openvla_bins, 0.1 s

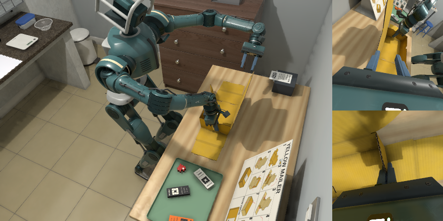R 262 91 1380, 32 70 64, -41 71 -57, 3. L 423 -227 1397, -32 95 -4, -94 -31 17, 43. Base. Camera 1153, -8 -66 -75

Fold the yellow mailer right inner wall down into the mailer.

128 128 128 128 128 128 9 134 130 123 125 130 131 93 128 128 128
